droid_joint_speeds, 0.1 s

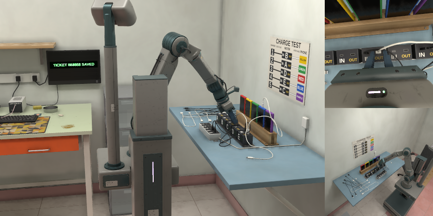R joints 100 18 34 121 -54 24 66, 192 -496 77, 0 -49 -87, -100 1 0, 25. Torso joints 410. Base. Camera -1716 242 670, 95 -18 -25, -18 -98 0

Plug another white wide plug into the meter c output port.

[0.01, -0.01, 0.00, 0.01, 0.01, -0.01, -0.01, 0.73, 0.000, 0.000, 0.000, 0.00]
